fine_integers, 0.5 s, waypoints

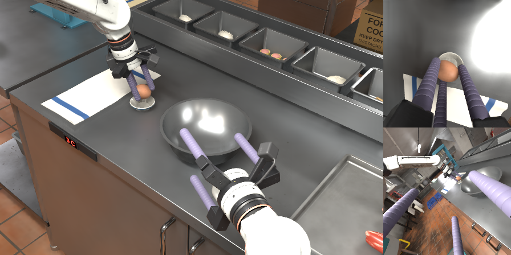R 528 -219 238, 46 89 -7, 88 -44 16, 116. L 765 199 58, 21 -17 -96, -91 -39 -14, 44. Camera 29 -589 799, 60 49 -63, 65 -76 2
52813,-21877,23770,-15664,-11356,-16124,11600,76534,19887,5848,25663,-17251,4286,4392

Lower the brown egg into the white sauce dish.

52851,-21898,23748,-15666,-11371,-16128,11600,76796,19841,4687,26012,-17512,1322,3927
